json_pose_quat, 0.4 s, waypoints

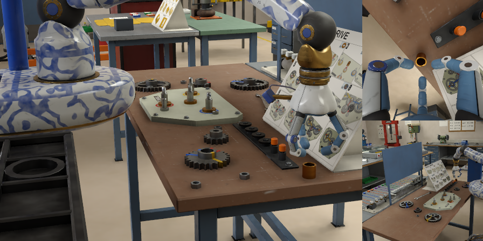R 531 -382 52, -1 1 -100, 89 45 -1, 40, tips 0 -28 133, 24 14 133, -25 14 133. Base. Camera 34 -1404 452, 21 94 -28, 97 -22 -3
{"arm": {"position": [0.531, -0.382, 0.052], "rotation": [0.005, -0.524, -0.851, 0.000], "gripper": 0.040, "thumb": [0.000, -0.028, 0.133], "index": [0.024, 0.014, 0.133], "middle": [-0.025, 0.014, 0.133]}, "base": [0.000, 0.000, 0.000]}

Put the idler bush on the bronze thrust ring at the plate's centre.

{"arm": {"position": [0.532, -0.387, 0.048], "rotation": [-0.001, -0.538, -0.843, 0.000]}}
